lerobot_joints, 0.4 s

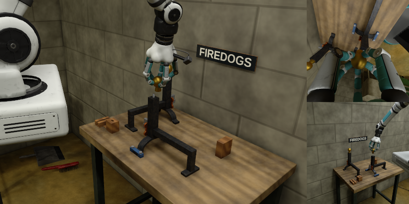R joints -21 22 114 21 41 -157, 505 233 281, 0 24 -97, -95 30 8, 33, tips 0 -25 145, 27 -8 145, 15 22 144, -13 18 145, -20 -6 145. Torso joints 791. Base. Camera 141 -630 582, 35 86 -38, 93 -36 3
{"j1.pos": -20.8, "j2.pos": 22.0, "j3.pos": 114.3, "j4.pos": 20.7, "j5.pos": 40.7, "j6.pos": -156.8, "grip.pos": 21, "thumb_x.pos": 0.0, "thumb_y.pos": -25.3, "thumb_z.pos": 145.4, "index_x.pos": 26.9, "index_y.pos": -7.8, "index_z.pos": 145.5, "middle_x.pos": 15.1, "middle_y.pos": 21.9, "middle_z.pos": 144.3, "ring_x.pos": -12.8, "ring_y.pos": 17.6, "ring_z.pos": 145.3, "little_x.pos": -20.4, "little_y.pos": -5.9, "little_z.pos": 144.7, "t1.pos": 790.9, "forward.pos": 0.0, "left.pos": 0.0, "turn_left.pos": 0.0}

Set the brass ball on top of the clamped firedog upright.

{"j1.pos": -21.2, "j2.pos": 20.9, "j3.pos": 116.0, "j4.pos": 20.8, "j5.pos": 41.2, "j6.pos": -159.6, "grip.pos": 12, "thumb_x.pos": 0.0, "thumb_y.pos": -1.6, "thumb_z.pos": 130.8, "index_x.pos": -6.9, "index_y.pos": 1.1, "index_z.pos": 123.6, "middle_x.pos": -2.5, "middle_y.pos": -3.0, "middle_z.pos": 125.4, "ring_x.pos": 6.2, "ring_y.pos": -9.2, "ring_z.pos": 122.4, "little_x.pos": 9.1, "little_y.pos": 1.1, "little_z.pos": 125.2, "t1.pos": 791.0, "forward.pos": 0.0, "left.pos": -0.1, "turn_left.pos": 0.0}
